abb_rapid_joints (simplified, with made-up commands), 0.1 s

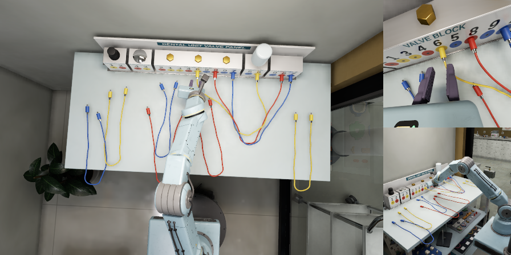R joints -19 44 -25 87 70 10 123, 779 22 96, 75 -6 -66, -9 -100 -1, 25. Torso joints 538. Base. Camera 494 35 1264, 9 1 -100, 5 -100 0
MoveAbsJ [-18.9,43.9,-25.4,87.0,69.9,9.5,122.7], v10, fine, tool0;
g_MoveTo 24.7;
Set_torso [538.2];
Set_base [0.0,0.0,0.0];

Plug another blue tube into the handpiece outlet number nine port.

MoveAbsJ [-31.0,45.8,-36.1,89.3,69.0,9.8,133.6], v500, fine, tool0;
Set_base [0.2,0.0,0.0];
